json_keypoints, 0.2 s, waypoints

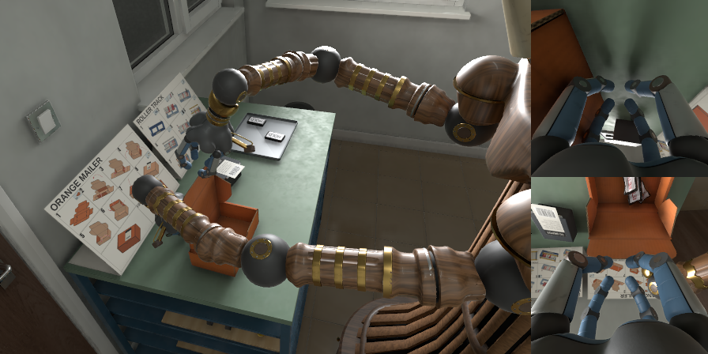R 803 -32 1129, 42 -2 -91, 67 67 30, 40, tips 0 -30 179, 29 0 178, 0 30 179, -29 0 178. L 860 -15 851, -16 -36 -92, 75 56 -35, 34, tips 0 27 179, 27 0 179, 0 -27 179, -28 0 179. Base. Camera 410 681 1783, 20 -72 -67, -97 -25 -2
{"right": {"points": [752.0, -29.7, 1237.3, 782.4, -52.1, 1119.5, 822.8, -11.6, 1137.5], "thumb": [0.0, -29.9, 178.5], "index": [29.1, -0.2, 178.4], "middle": [0.1, 29.6, 178.5], "ring": [-29.1, -0.2, 178.5]}, "left": {"points": [878.9, 28.0, 961.5, 880.1, 0.4, 841.6, 839.2, -30.2, 860.7], "thumb": [0.0, 27.0, 178.5], "index": [26.5, 0.2, 178.5], "middle": [0.4, -27.1, 178.6], "ring": [-27.5, 0.3, 178.6]}, "base": [0.0, 0.0, 0.000]}

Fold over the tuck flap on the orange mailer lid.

{"right": {"points": [743.0, -29.9, 1220.5, 778.7, -49.4, 1104.9, 812.6, -15.8, 1120.6], "thumb": [0.0, -23.9, 176.5], "index": [21.1, -0.2, 175.4], "middle": [0.1, 20.6, 175.5], "ring": [-21.1, -0.2, 175.5]}, "left": {"points": [879.0, 27.9, 961.5, 880.1, 0.3, 841.6, 839.3, -30.2, 860.6], "index": [26.8, 0.2, 178.7], "middle": [0.4, -26.9, 178.6], "ring": [-27.6, 0.3, 178.6]}, "base": [0.1, 0.0, 0.000]}
